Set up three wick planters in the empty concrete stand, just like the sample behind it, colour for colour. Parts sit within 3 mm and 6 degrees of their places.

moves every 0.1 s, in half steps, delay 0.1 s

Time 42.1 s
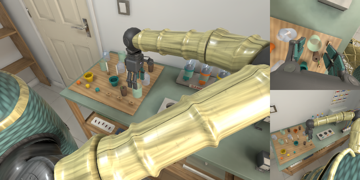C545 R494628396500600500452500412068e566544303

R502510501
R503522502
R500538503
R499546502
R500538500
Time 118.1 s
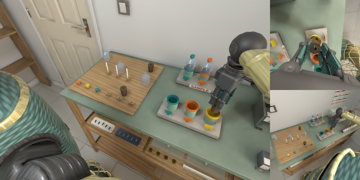C545 R577615348500600500421500439034e571570229

hold
hold
hold
hold
hold
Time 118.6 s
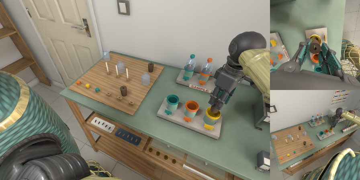C545 R577615348500600500421500439034e571570229

R500508500500498500500
R500520500
R500538500
R500550500
R498550499
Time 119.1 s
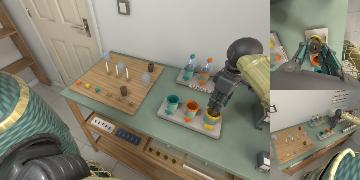C545 R577621348500600500421500439034e571571229

R497538500
R499524502
R499516502
hold
hold
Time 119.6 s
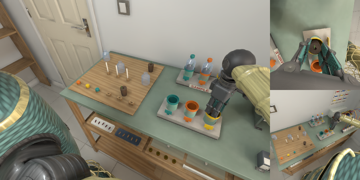C545 R577629348500600500421500439034e571573229

hold
R498500499500500500511
hold
hold
hold
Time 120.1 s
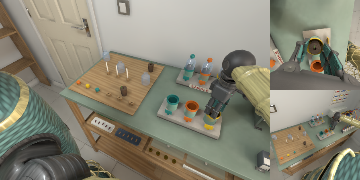C545 R577630348500600500421500439045e571573228

R499492502
R499482502
R499464502e500496500
R499444502e500494503
R494434508
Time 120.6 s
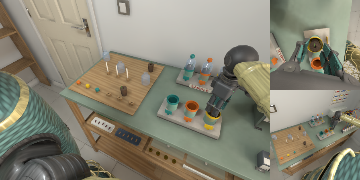C545 R577624348500600500421500439045e571573228

R487436518
R476454537
R464478560
R453496579
R446506592
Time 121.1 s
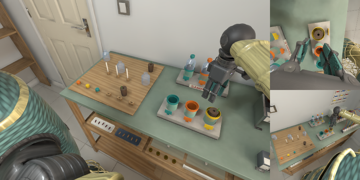C545 R572613358500600500421500439045e572566236

R442508594500500500503
R440510597
R442510598e502474600
R442510598e499480600
R443510597
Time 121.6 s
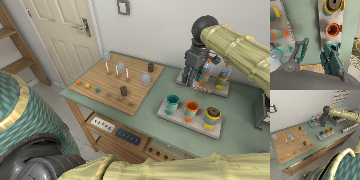C545 R557615384500600499421500439048e574555263

R443508597
R440510597503500500504
R441510596
R443510597
R443510597e475496603
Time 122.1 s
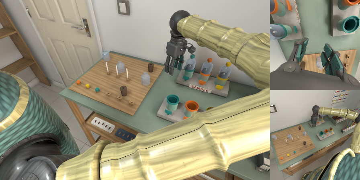C545 R542618410500600499421500439052e571550291

R443510597e471500602
R443510597e467500602
R443512597
R444516595
R448520586
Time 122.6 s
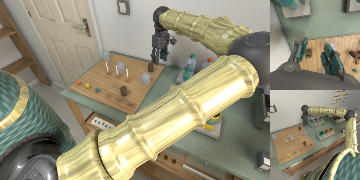C545 R528620433500600499421500439052e562549319

R459526571
R470526552
R481520533
R490512517
hold
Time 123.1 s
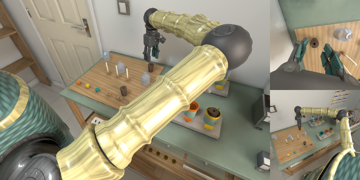C545 R518627451500600500421500439052e554551337

hold
hold
hold
hold
R501500498
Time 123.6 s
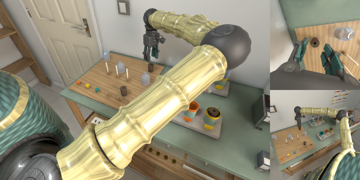C545 R518627451500600500421500439052e554552338

hold
hold
hold
hold
hold
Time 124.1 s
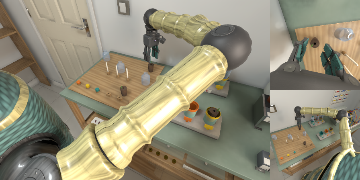C545 R518627451500600500421500439052e554552337

hold
R499506502
R499514502
R499528502
R499538502
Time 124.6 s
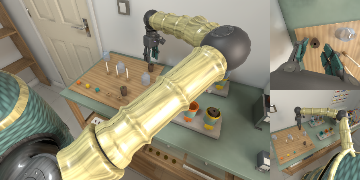C545 R518629451500600500421500439052e554552338

R499540502
R498534499
R498524499
R500514500
R500508500
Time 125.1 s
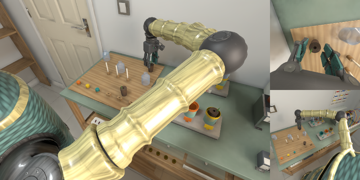C545 R518638451500600500421500439052e554556339

hold
hold
R500498500500500500480
hold
hold
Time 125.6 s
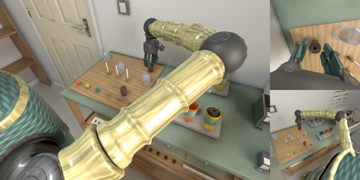C545 R518639451500600500421500439049e555557339

hold
hold
R498500499500500500497
hold
hold
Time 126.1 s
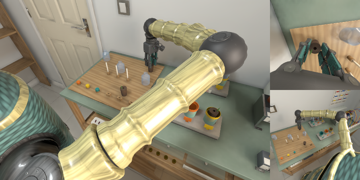C545 R518639451500600500421500439034e555557339

hold
R502492494
R505484486
R514472470
R521466454500504500500
